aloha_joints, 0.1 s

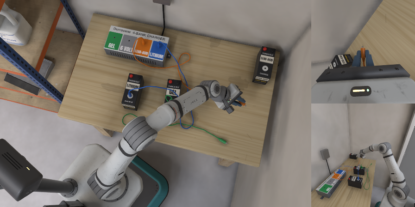R joints 14 30 91 -53 36 -45, 698 -266 101, 38 -57 -73, -81 18 -56, 13. Torso joints 369. Base. Camera 188 -281 1538, 19 21 -96, 61 -79 -6
[0.245, 0.531, 1.592, -0.917, 0.621, -0.783, 0.12, 0.369, 0.000, 0.000, 0.000]

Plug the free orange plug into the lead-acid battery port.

[0.253, 0.552, 1.514, -0.830, 0.569, -0.602, 0.00, 0.369, 0.000, 0.000, 0.000]
